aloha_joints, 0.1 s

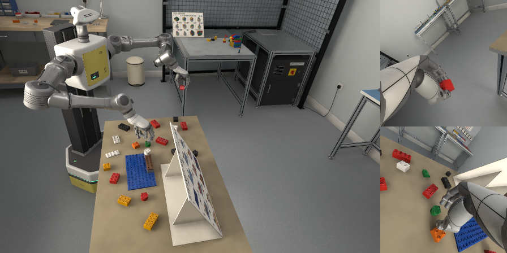R joints 72 79 -85 120 50 -52 70, 648 -318 56, 0 0 -100, 100 8 0, 43, tips 14 21 134, 26 80 135, 7 80 136, -11 44 71. L joints 68 67 -69 127 49 -90 99, 625 253 98, 0 0 -100, -92 -39 0, 25, tips 15 -29 134, 26 -70 135, 7 -70 135, -11 -47 60. Torso joints 601. Base. Camera 1192 -1178 884, -26 76 -59, 93 37 7
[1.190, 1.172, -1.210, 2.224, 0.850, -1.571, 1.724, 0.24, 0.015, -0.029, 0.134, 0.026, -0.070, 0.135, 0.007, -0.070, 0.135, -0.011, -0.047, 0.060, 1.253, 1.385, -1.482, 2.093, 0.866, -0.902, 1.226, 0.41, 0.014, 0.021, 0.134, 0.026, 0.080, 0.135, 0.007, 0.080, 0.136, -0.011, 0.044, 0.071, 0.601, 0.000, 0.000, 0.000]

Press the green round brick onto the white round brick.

[1.190, 1.171, -1.210, 2.223, 0.850, -1.570, 1.724, 0.10, 0.009, -0.070, 0.116, 0.023, -0.049, 0.127, 0.006, -0.052, 0.127, -0.011, -0.046, 0.060, 1.248, 1.364, -1.483, 2.072, 0.860, -0.900, 1.226, 0.41, 0.014, 0.021, 0.134, 0.026, 0.080, 0.135, 0.007, 0.080, 0.136, -0.011, 0.043, 0.071, 0.601, 0.000, 0.000, 0.000]
